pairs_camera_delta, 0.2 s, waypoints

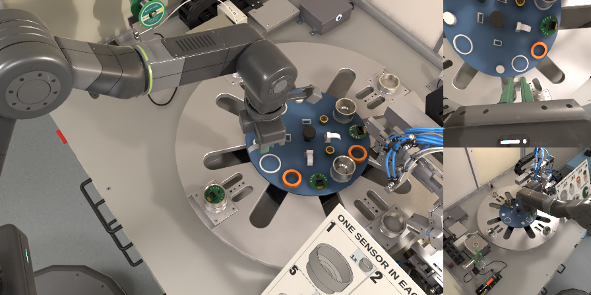R 83 -8 923, 3 51 86, 25 83 -50, 13. Base. Camera 877, -3 -51 -86

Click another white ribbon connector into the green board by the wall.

position x=-36 y=+34 z=-18 rotation rx=-0.3 ry=-4.1 rz=-6.9 grip=-13 | base forward=+0 left=+0 turn_left=+0.0
